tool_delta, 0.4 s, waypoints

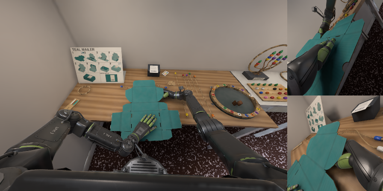R 100 588 465, -85 42 -32, -35 2 94, 0, tips 15 42 124, 23 51 125, 7 49 125, -10 42 59, -21 41 53. L 18 662 246, 15 90 40, -61 40 -68, 32, tips 56 -104 75, 27 -145 96, 4 -156 99, -18 -145 96, -40 -123 85. Base. Head 2 50. Camera 1417, 0 77 64, 100 0 0

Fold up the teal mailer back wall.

R535477512511517502501t501507498i499496499m499497499r500502497l500500497 L506507490476516496496t500500499i501502501m501504505r500501501l500500500 B500500500
